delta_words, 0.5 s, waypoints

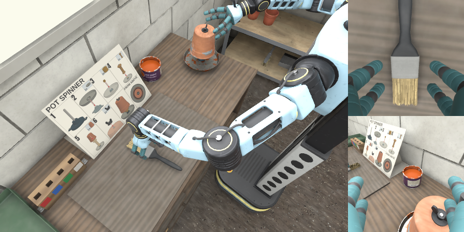R 167 645 886, -90 37 -21, -23 0 97, 112, tips 19 -66 131, 19 66 131, -19 66 131, -19 -66 131. L -121 869 389, 0 100 0, -50 0 -87, 64, tips 19 40 131, 19 -40 131, -19 -40 131, -19 40 131. Base. Camera 935, -1 85 53, 100 1 0

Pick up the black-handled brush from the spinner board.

R right 0t500501500i500500500m500500500r500501500 L right 1 down 37 away 2 tipaway 0 open 1t500500500i500500500m500500500r500500500 B500500500
